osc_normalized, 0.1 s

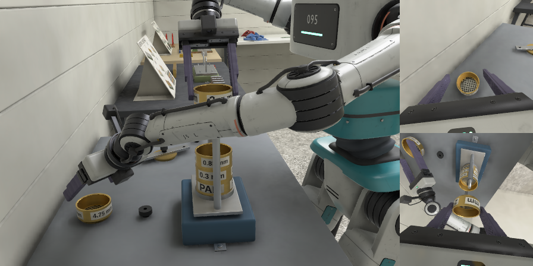R 421 103 293, 10 63 -77, -99 16 0, 79. L 694 29 82, 43 -63 -64, -82 -57 0, 102. Base. Camera 612 837 473, -20 -92 -34, -97 23 -4

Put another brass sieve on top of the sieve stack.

[0.006, 0.019, -0.123, -0.009, -0.003, -0.009, -0.08, 0.004, 0.001, -0.010, 0.000, 0.000, 0.000, -0.59, 0.000, 0.000, 0.000]
